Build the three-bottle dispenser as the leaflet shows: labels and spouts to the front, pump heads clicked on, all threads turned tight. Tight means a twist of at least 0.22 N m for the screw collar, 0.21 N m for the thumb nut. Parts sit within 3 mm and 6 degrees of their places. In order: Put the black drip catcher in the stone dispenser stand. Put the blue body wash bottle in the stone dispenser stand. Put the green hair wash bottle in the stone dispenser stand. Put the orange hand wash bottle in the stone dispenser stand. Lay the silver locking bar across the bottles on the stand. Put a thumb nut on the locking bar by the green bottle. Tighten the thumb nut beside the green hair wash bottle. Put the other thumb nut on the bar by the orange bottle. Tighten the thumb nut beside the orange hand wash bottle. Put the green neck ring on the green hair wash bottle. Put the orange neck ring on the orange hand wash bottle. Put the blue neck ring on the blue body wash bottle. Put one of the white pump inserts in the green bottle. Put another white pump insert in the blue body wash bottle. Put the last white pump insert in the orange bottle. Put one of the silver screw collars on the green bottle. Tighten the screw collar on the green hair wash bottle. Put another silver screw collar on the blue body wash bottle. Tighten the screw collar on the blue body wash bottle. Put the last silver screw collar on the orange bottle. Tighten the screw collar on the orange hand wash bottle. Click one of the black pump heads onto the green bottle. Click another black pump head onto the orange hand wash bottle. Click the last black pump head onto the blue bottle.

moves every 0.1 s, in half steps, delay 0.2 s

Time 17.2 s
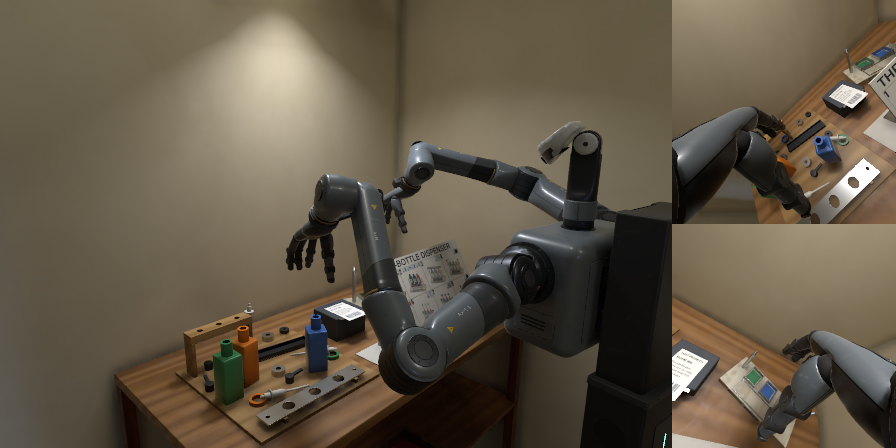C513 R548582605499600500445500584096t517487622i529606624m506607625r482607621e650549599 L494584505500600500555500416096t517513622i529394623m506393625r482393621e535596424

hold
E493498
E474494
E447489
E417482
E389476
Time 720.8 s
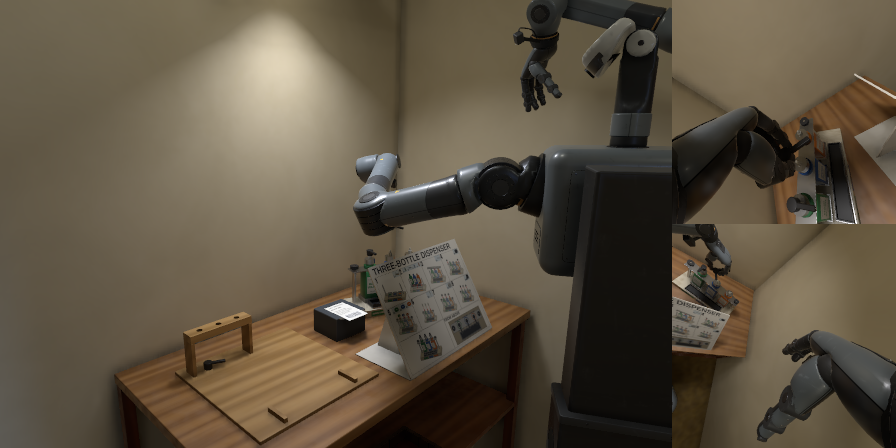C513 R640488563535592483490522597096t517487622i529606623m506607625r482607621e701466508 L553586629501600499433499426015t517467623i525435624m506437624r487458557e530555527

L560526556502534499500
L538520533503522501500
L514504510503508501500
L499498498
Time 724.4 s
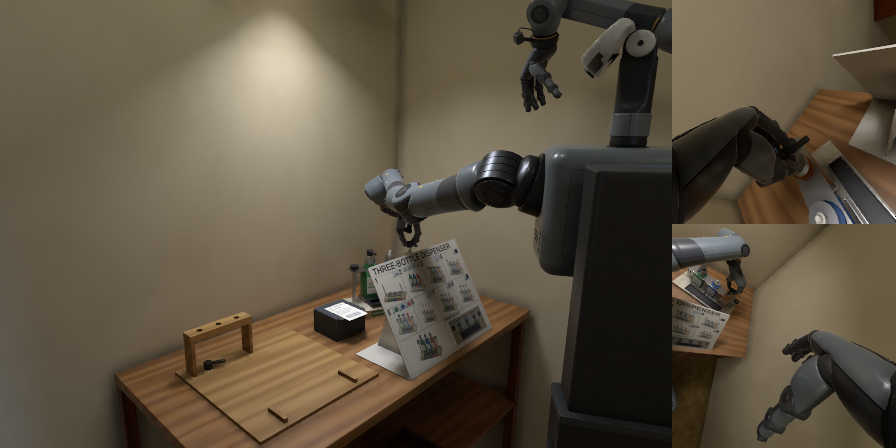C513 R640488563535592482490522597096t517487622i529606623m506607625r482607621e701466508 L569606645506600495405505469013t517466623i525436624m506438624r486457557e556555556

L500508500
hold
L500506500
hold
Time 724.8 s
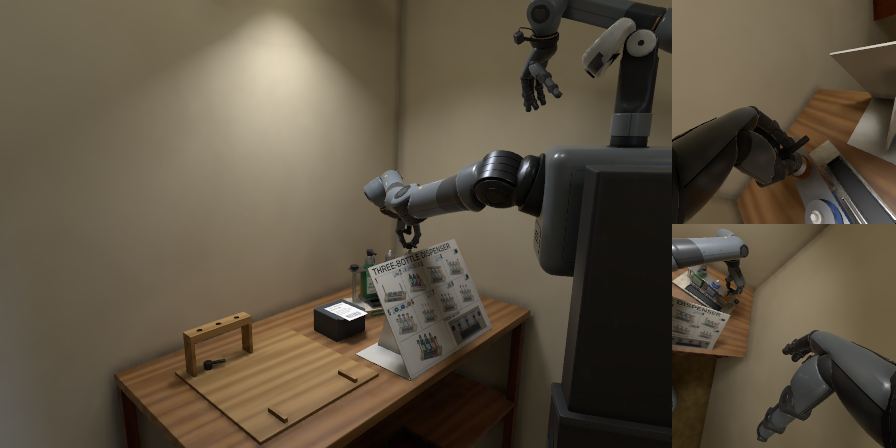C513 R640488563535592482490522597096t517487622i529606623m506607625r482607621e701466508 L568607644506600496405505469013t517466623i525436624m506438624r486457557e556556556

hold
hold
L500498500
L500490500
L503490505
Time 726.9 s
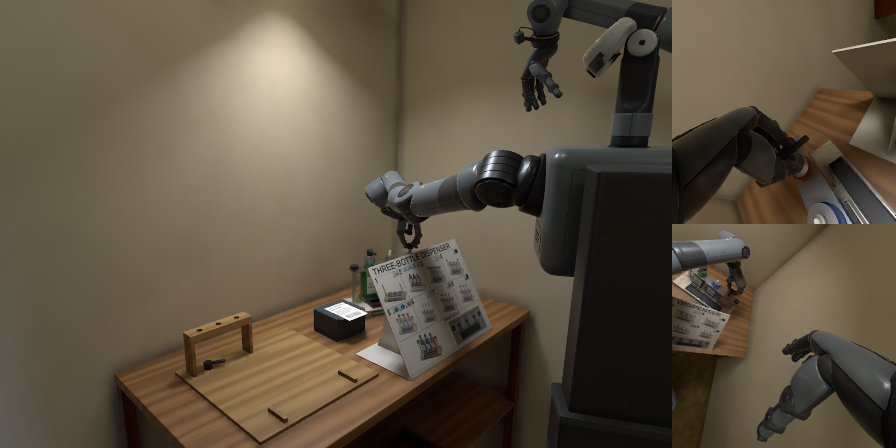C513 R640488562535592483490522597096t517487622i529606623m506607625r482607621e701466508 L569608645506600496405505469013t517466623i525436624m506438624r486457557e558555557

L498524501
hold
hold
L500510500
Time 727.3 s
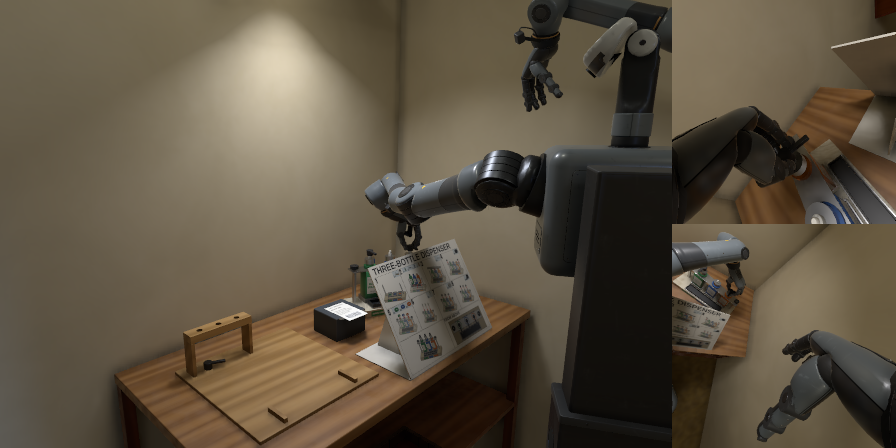C513 R641488562535592483490522597096t517487622i529606623m506607625r482607621e701466508 L569610645507600496405505469013t517466623i525436624m506439624r486457557e559555558

L500504500
L498498501
L498492501
L500492500
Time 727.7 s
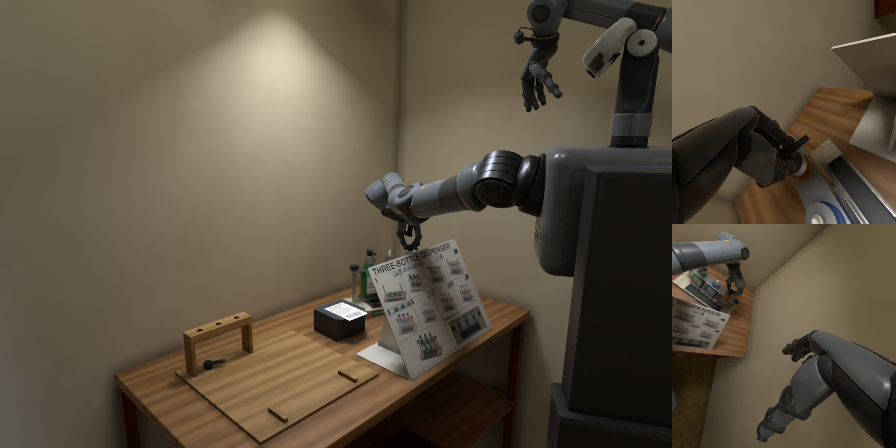C513 R640488563535592482490522597096t517487622i529606623m506607625r482607621e701466508 L569610645506600496405505469013t517466623i525436624m506439624r486457557e558556557

L500492500
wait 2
L500494500t502488496i499508498m500505498
L500496500t499500500i500501500m500501500
L500498500t500501500i500499500m500499500
Lt500501500i500499500m500499500
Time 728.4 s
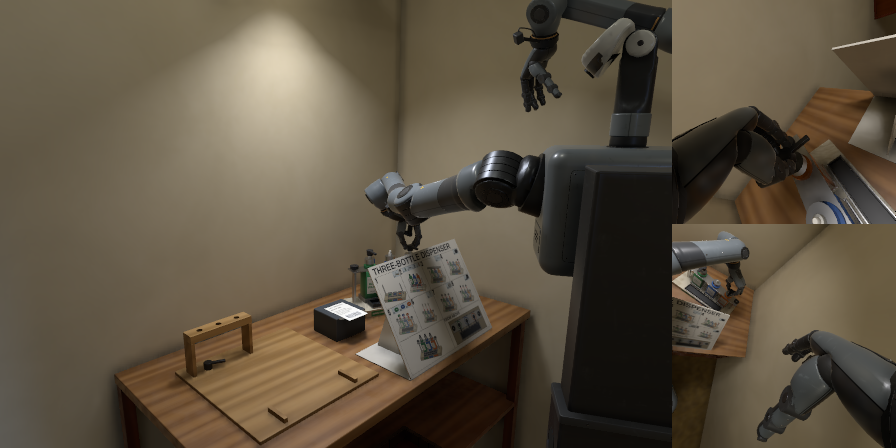C513 R640488563535592482490522597096t517487622i529606623m506607625r482607621e701466508 L569609645506600495405505469014t517467623i525435625m506438624r486457557e558556557

Lt500501499i500498499m500498499
Lt500502500i500498500m500497500
L499492498t500509500i501493500m500492500r500501504
L501484497r500501505
L501478497i500497500m500496500r500501505
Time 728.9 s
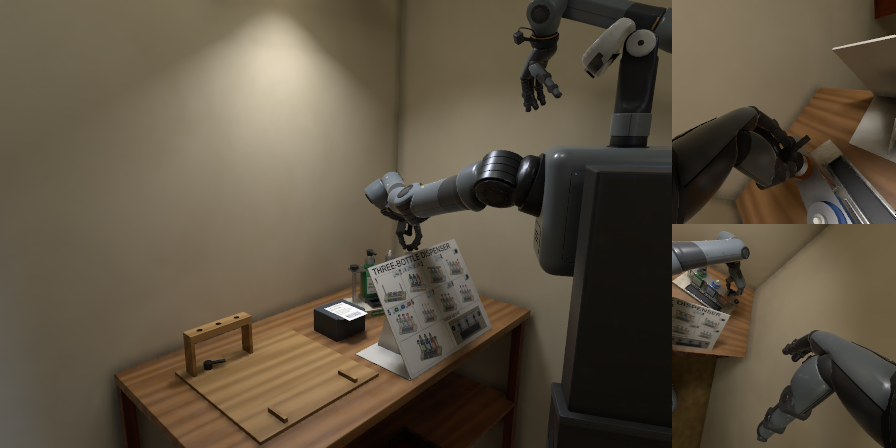C513 R640488563535592482490522597096t517487622i529606623m506607625r482607621e701466508 L569609645506600496405505469020t517470623i525432624m506435624r486457557e558556557

L502474499i500501500r500501505
L501476502r500501504
L501482502r500501504
Lt500500501
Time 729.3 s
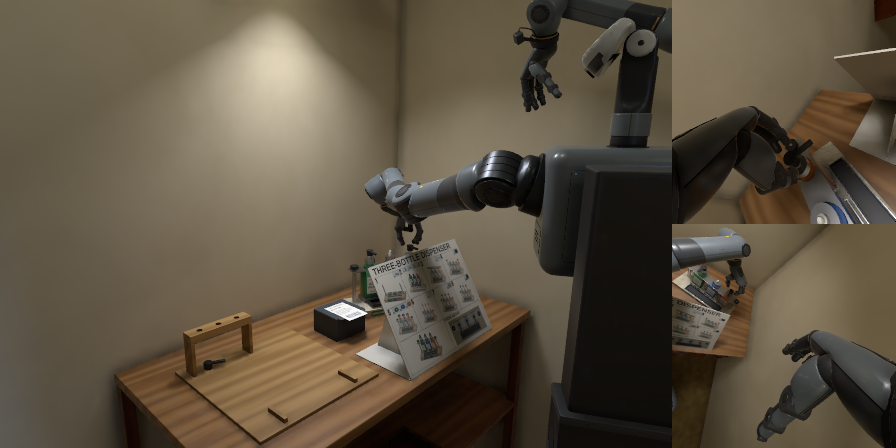C513 R640488563535592482490522597096t517487622i529606623m506607625r482607621e701466508 L569605645506600496405505469033t517478623i526427625m506429625r487459563e557555556

hold
L499500498
hold
L500496500501498502500t500502500i500498500m500498500
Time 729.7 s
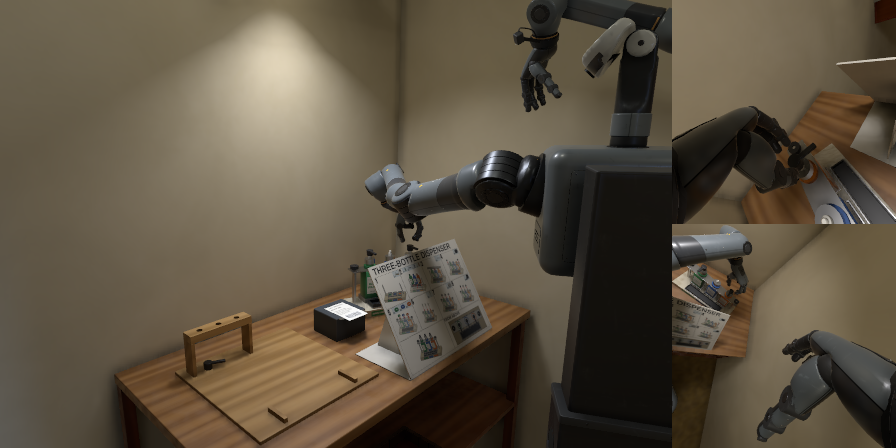C513 R640488563535592482490522597096t517487622i529606623m506607625r482607621e701466508 L569602645506600496405505469033t517478624i526428625m506429625r487460567e556554557

L501480502502486503500e473502480
L503462501503474505500
L504458500504470507500
L504468500504472507500
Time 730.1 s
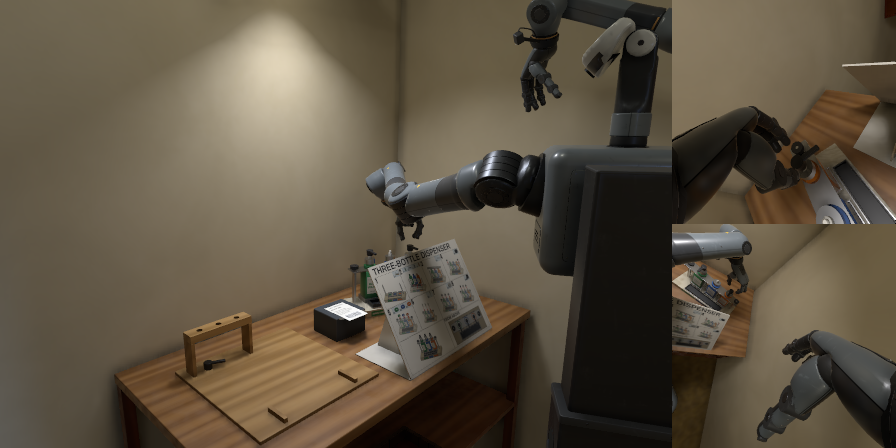C513 R640488563535592482490522597096t517487622i529606623m506607625r482607621e701466508 L569599646505600497408503462036t517480624i526427625m506427625r487460567e554554555

L504498500503476505500
L503524501502482503500
L501524502
L501510502500498500500
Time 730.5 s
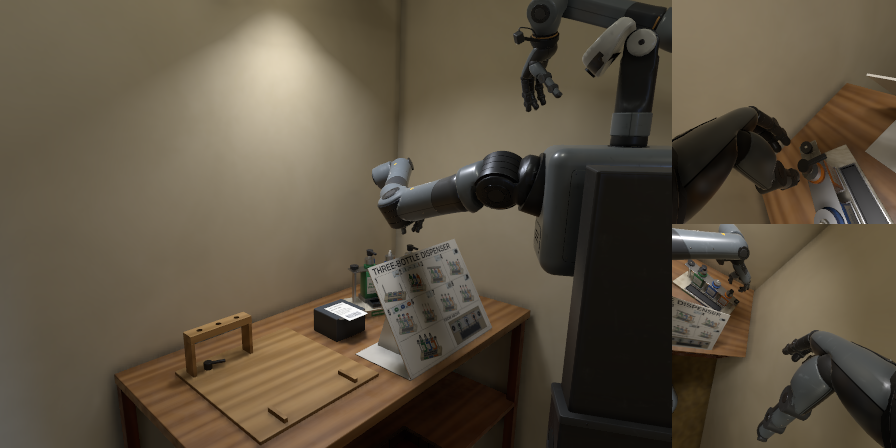C513 R640488563535592482490522597096t517487622i529606623m506607625r482607621e701466508 L570596645500600500417500445037t517480624i526426625m506427625r487460567e546556548

hold
hold
hold
hold
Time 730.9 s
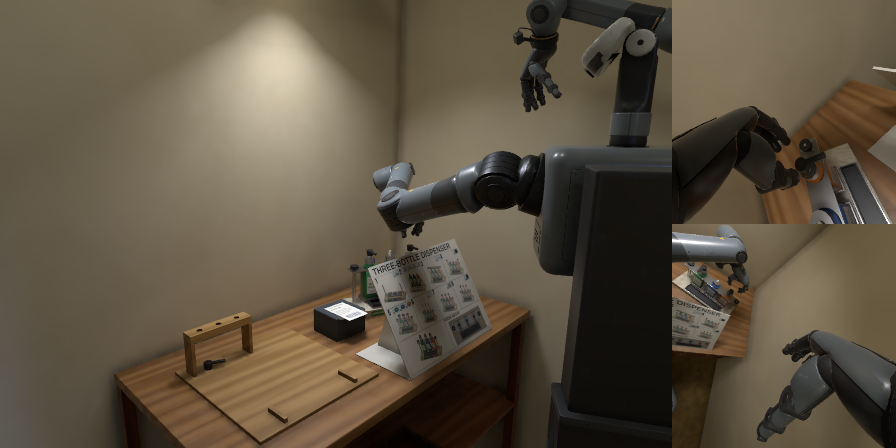C513 R640488563535592482490522597096t517487622i529606623m506607625r482607621e701466508 L570598646500600500418500443037t517480624i526426625m506427625r487460567e546558547

L499518498
L501538497500498500500
L501544497
L502540499502498499500
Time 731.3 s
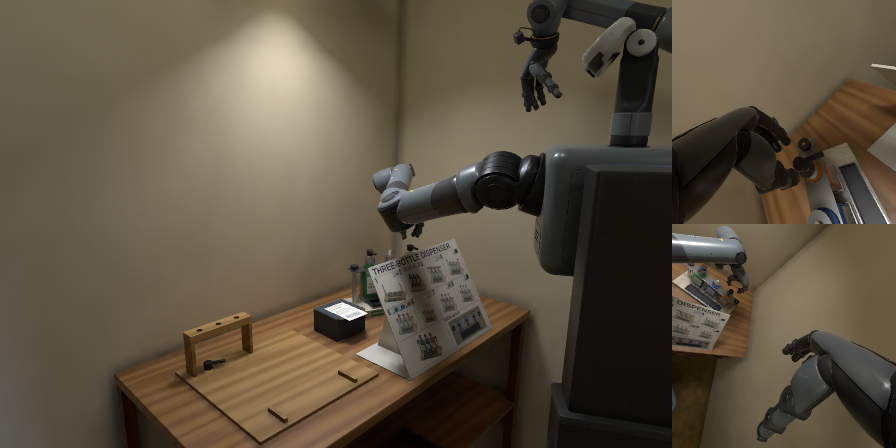C513 R640488563535592482490522597096t517487622i529606623m506607625r482607621e701466508 L570601645500600500418500442037t517480624i526426625m506427625r487460567e546558546

L502528499
L502516499500500500500
L500508500
hold
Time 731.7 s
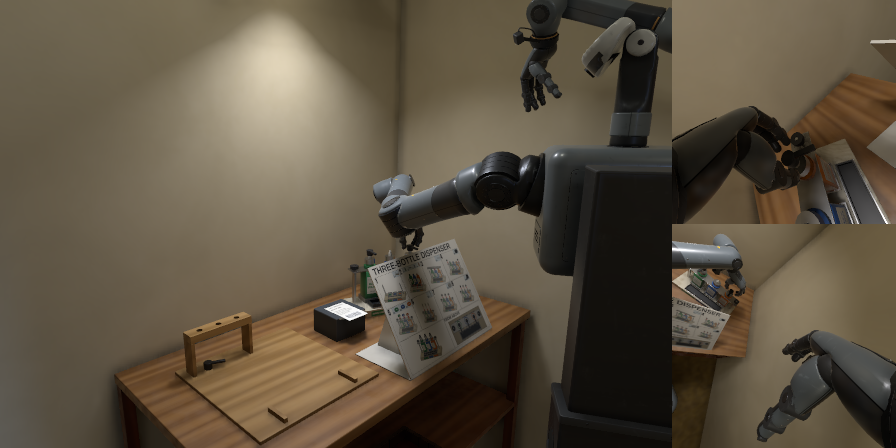C513 R640488563535592482490522597096t517487622i529606623m506607625r482607621e701466508 L570608645501600500419501441037t517480624i526426625m506427625r487460567e547562545

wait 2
Lt500493500i499506500m500506500
Li499511500m500511500
Lt500494500i499508500m500505500
Lt500495500i499506500m500505500
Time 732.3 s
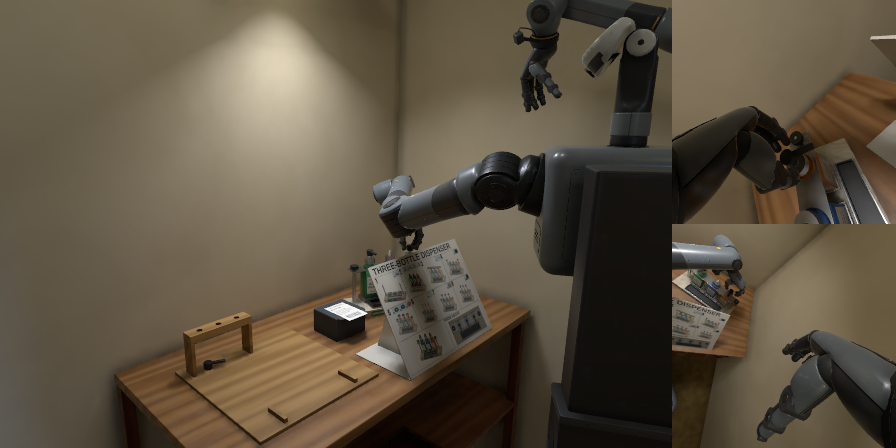C513 R640488563535592482490522597096t517487622i529606623m506607625r482607621e701466508 L570609645501600500419501441034t517479624i526428625m506428625r487460567e547562545

Lt500496500m500503500
Lt500498499m500501499
Lt500494498i500504499m500502499r500500498
Lt501490497i500506498m500503498r500500497
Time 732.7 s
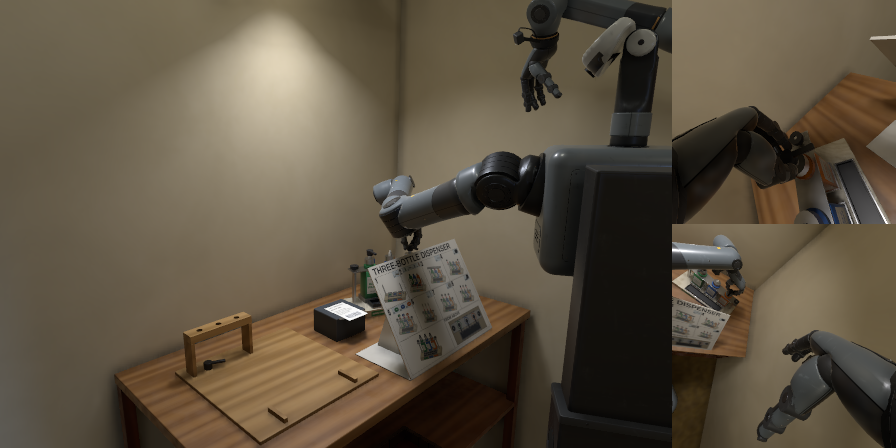C513 R640488563535592482490522597096t517487622i529606623m506607625r482607621e701466508 L570609645501600500419501441019t517472624i525436625m506436625r487460567e547562545

Lt501490497m500504499r500500497
Lt501489497i499507498m500504499r500500497
L502498499i499508498r500500497
Lr500500497
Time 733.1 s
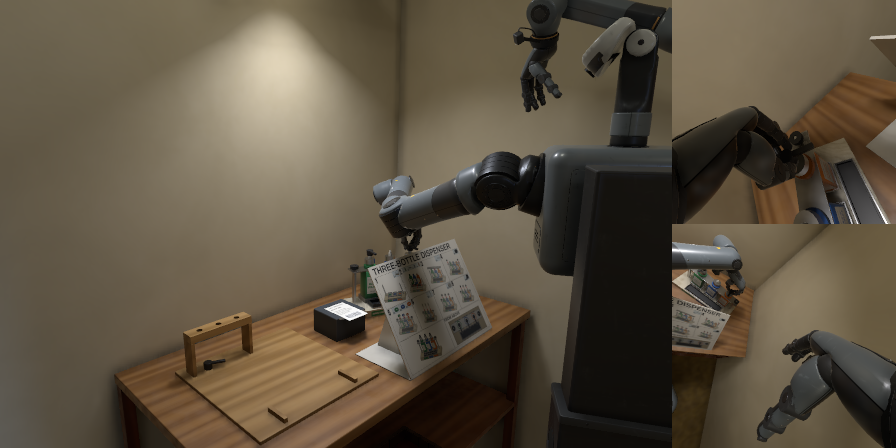C513 R640488563535592482490522597096t517487622i529606623m506607625r482607621e701466508 L570609645501600500419501441016t517470623i525437625m506439623r487459564e547562545

Lt501491498i499507498m500502499r500500497
Lt501492498i500506498m500501499r500500497
hold
L502498499m500501500r500499498
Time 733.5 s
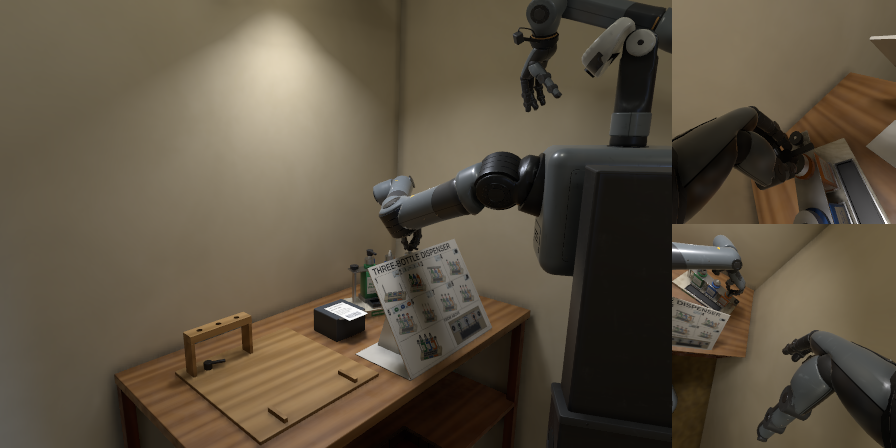C513 R640488563535592482490522597096t517487622i529606623m506607625r482607621e701466508 L570609645501600500419501441015t517470623i525437625m506440623r487459560e547562545

hold
hold
L502496499500508500500t502488497i499508498m500504499r500499499
L502496499500516500500t502487496m500504498
L502498499500512500500t502486496i499510497m500505498r500499499
